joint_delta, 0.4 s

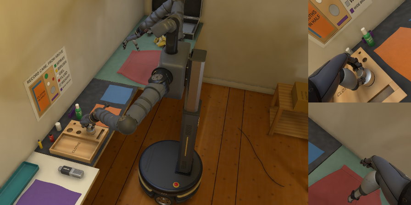R joints -4 132 -25 123 83 -14 46, 440 -424 235, 0 0 -100, 100 0 0, 96, tips 15 -12 123, 21 106 124, 4 106 125, -13 107 122, -28 104 102. L joints 77 78 -106 116 43 -31 50, 487 323 80, 6 -7 -100, -97 23 -8, 17, tips 15 -30 124, 24 -62 125, 6 -61 125, -11 -43 55, -22 -42 51. Torso joints 719. Base. Camera -189 1435 1343, 17 -74 -65, -97 -24 1

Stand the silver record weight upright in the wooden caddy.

R501500499501499500500500 L459506516520370502590485t503471489i497515494m499513494r500500500l501501501 B500500500
